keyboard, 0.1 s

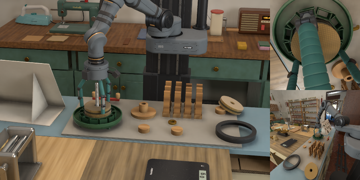R -152 817 1718, 0 100 0, -39 0 92, 120. Camera 894, 0 40 92, 100 -1 0

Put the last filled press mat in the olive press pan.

> d2 r8 w1
